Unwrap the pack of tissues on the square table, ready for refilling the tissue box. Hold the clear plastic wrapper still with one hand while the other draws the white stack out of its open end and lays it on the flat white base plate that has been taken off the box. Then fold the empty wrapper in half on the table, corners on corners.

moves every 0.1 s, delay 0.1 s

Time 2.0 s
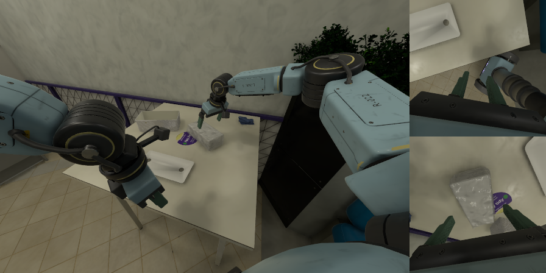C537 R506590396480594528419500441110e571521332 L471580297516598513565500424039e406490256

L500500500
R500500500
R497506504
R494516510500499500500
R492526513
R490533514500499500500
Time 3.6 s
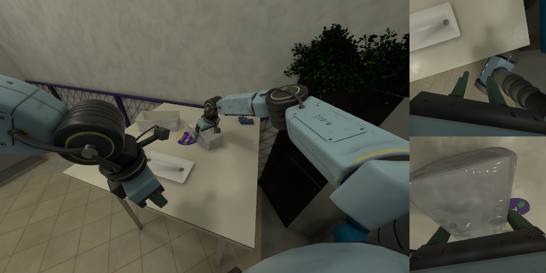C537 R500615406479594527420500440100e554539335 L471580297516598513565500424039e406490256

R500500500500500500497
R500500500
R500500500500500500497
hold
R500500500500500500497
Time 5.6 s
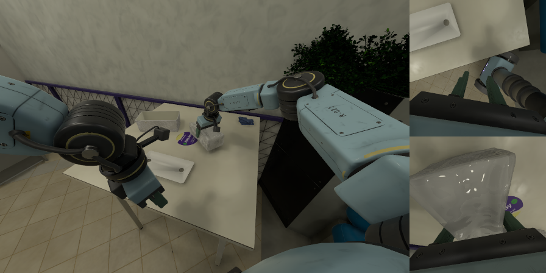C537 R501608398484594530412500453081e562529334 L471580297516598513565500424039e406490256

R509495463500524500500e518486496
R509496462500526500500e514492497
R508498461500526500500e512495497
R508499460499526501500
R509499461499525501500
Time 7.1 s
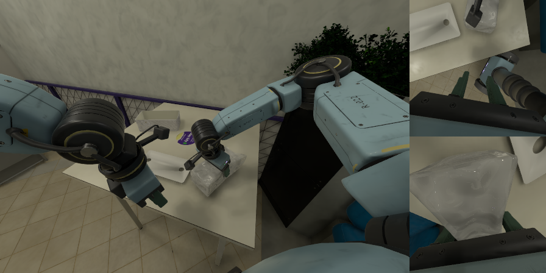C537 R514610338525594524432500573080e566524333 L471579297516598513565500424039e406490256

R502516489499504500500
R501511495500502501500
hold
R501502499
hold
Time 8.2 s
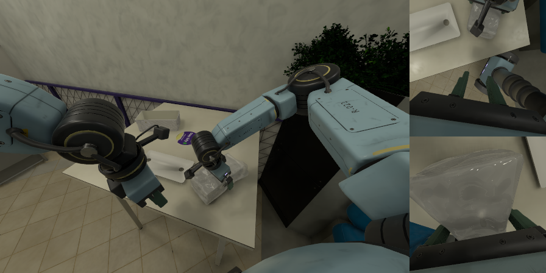C537 R515615335526594523435499576110e565527334 L471579297516598513565500424039e406490256

R500489500
R501476500
R502463502499500501500
R505456504497500503494e522476491
R512468510489500511500
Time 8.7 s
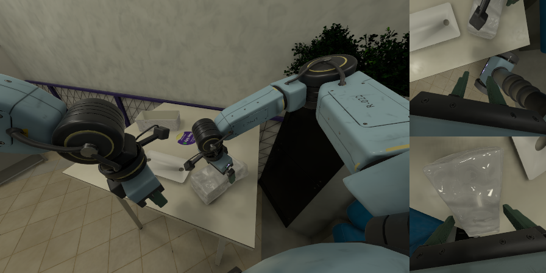C537 R516601335524595521435499576109e571520331 L471579297516598513565500424039e406490256

R520486516481500519491 L501500500
R525498521478500524495 L506503504
R525500522478500526493 L510506509
R525499522478499526500 L515510513
R525499522478499526494 L519512517
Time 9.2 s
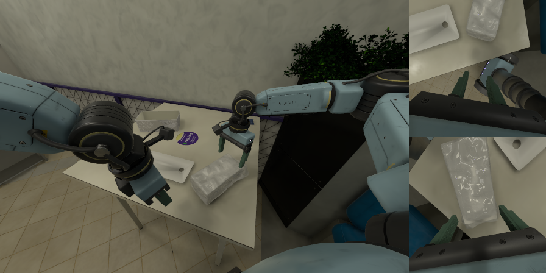C537 R528597346482597484435501576093e601529319 L475582300516598513565500424039e409492260

R523505520477499526500 L522513519
R519512517477499526494 L522513520
R512522512479500524500 L521514519
R507529508482500522497 L521514519
R503528505486500518500e480524512 L521513519
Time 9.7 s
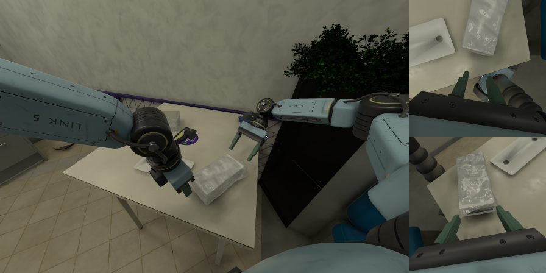C537 R537606353444566450435501576078e600541320 L486589310516598513565499424039e421499270

R502521503490500514500e480520512 L522513518
R501512501494500507500 L522513518
R501505500498500502500 L521513519
L518511516
L513508511501500500500
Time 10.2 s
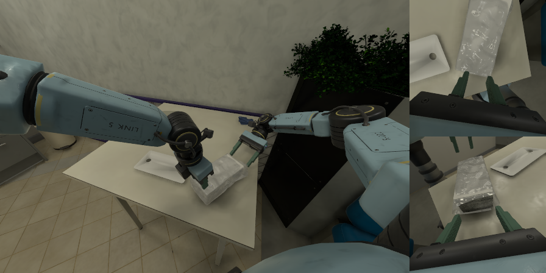C537 R537612354436553445435500576078e595547322 L497596320516598513565499424039e432508277

L507505506
hold
L500500501
hold
R499501500
R497504497500502500500 L500505502500501500500
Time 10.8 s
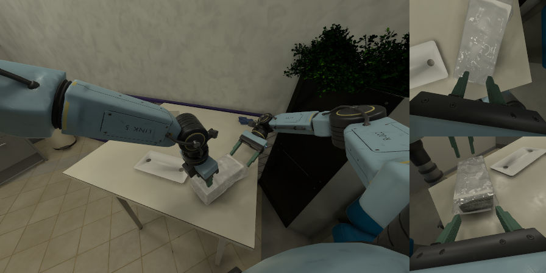C537 R537612354436553445435500576078e595547323 L499597321516598513565500424039e434509278

R495508492500504500500 L500511505
R492507490 L500516506500502500500
R490504490500501500520 L500518506500503500500
R491501493 L499512504
hold
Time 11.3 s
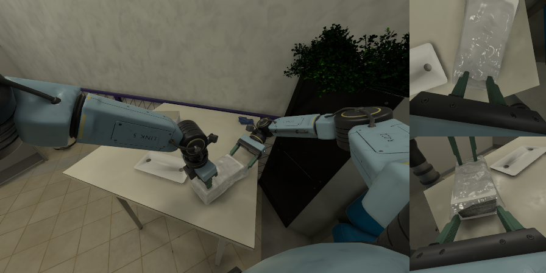C537 R533614350434553447438500578096e598547321 L499604324516598513562500422039e435515280

L500501500
hold
hold
R501500500 L500501500500500500494
hold
L500501500500500500497
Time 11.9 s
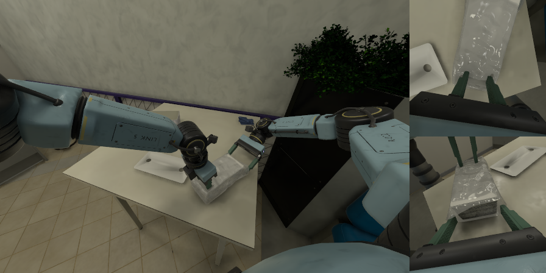C537 R533614350434553447438500578098e598547321 L499604324516598513562500422034e435515280

hold
L500501500500500500494
R496500498
R492500494 L500501500500500500494
R490500492
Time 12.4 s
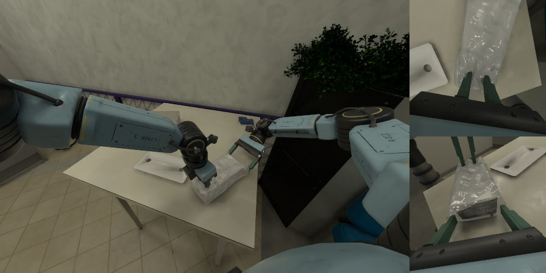C537 R532614349434553447438500578098e598547321 L499604324516598513562500421020e435515280

R491500492500500500496 L500501500500499500494
R491501493
R491501493 L500500500500500500495
R493501494
R494500496 L501501500500500500497
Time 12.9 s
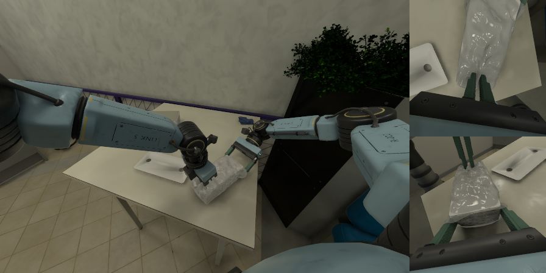C537 R527615345434553447438500578094e599547320 L499604324516598513562500422009e435515280

R495500497 L501501500
R496500497 L500501500500500499497
R496500497
R496501497
R497501497 L501500500500500500504
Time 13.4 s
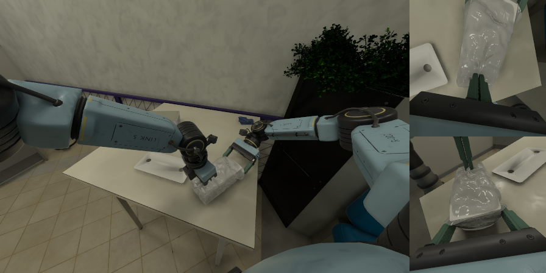C537 R525615343434553447438500578094e599547320 L499604324516598513562500422001e435515280

R498500498
L501498500
L501495500
L500493500
L500493500
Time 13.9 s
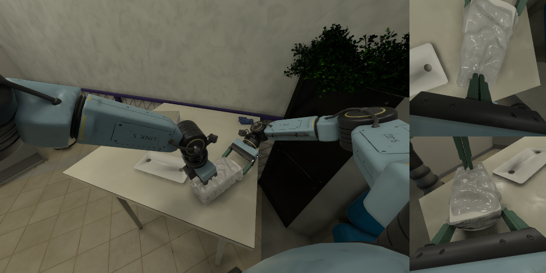C537 R525615343434553447438500578094e599547320 L499603324516598513562500422002e435514280

hold
hold
hold
R499500499500500500497
hold
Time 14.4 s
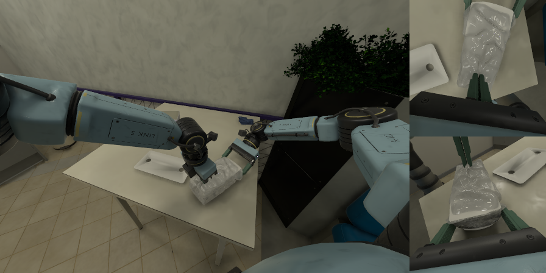C537 R525615343434553447438500578092e599547320 L499602324516598513562500422002e435514280

R500500500500500500497
hold
R500500500500500500497
hold
R500500500500500500497
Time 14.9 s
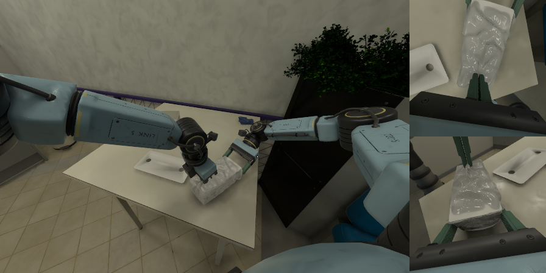C537 R525615343434553447438500578086e599547320 L499602324516598513562500422002e435514280

hold
R500501500500500500497
hold
R499500500500500500497
hold
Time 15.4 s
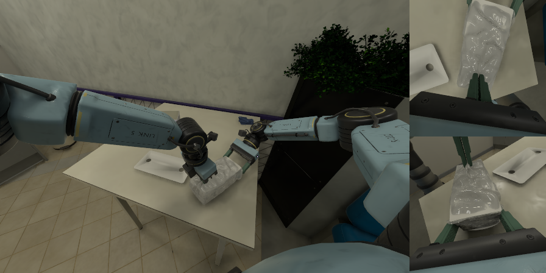C537 R525615343434553447438500578079e599547320 L499602324516598513562500422002e435514280

R500500500500500500497
hold
R500500500500500500497
hold
R499500500500500500497
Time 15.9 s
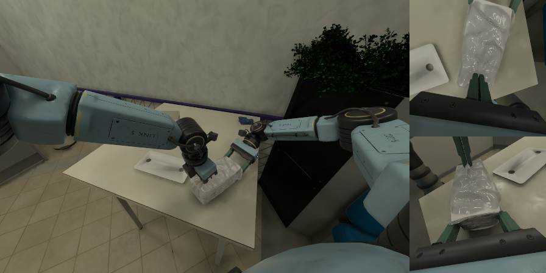C537 R525615343434553447438500578074e599547320 L499602324516598513562500422002e435514280

hold
R500500499500500500497
R502500501
R505500504
R508500507
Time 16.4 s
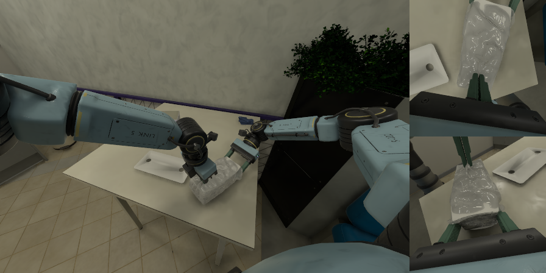C537 R526615344434553447438500578071e599547320 L499602324516598513562500422002e435514280

R511499509500500501497
R514499511500500500496
R518499514
R522499518500500500500
R527499522e493501504
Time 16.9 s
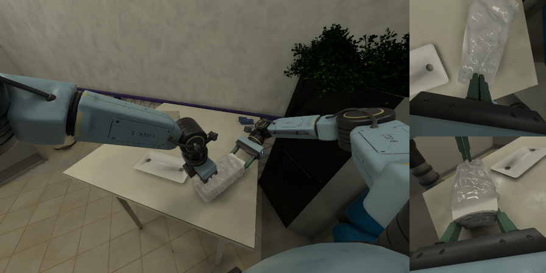C537 R534614350434553447438500578068e598548321 L499602324517598513562500422002e435514280

R530499524e489502507
R531499525
R526500521
R520500516
R512499510
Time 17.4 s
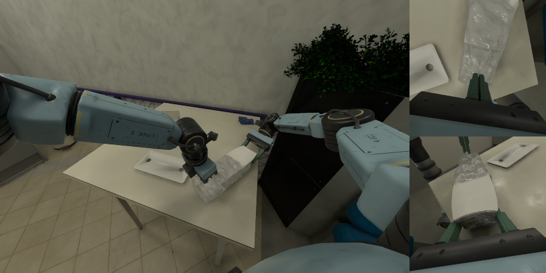C537 R548614362434553447438500578068e591551324 L499602324516598513562500422002e435514280

hold
hold
hold
hold
R500500500500500500540
R500500500500500500540
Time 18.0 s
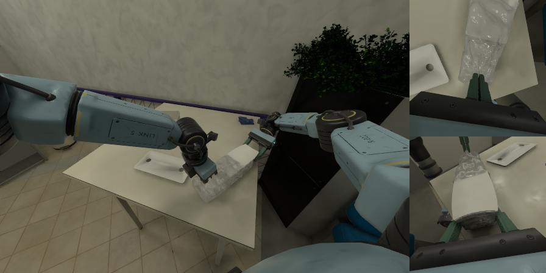C537 R550614363434553447438500578072e590551325 L499602324516598513562500422002e435514280

R500500500500500500537
hold
hold
hold
R499500500500500499500
R497500498504500495500
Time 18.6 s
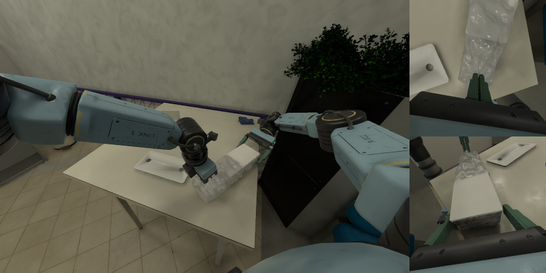C537 R550614363434553447438500578109e590551325 L499602324516598513562500422002e435514280

R494500495508500490500
R491498492512500484500 L500499500
R489498490516500480500
R488499490517500480500
R488501490517500480500e514480492
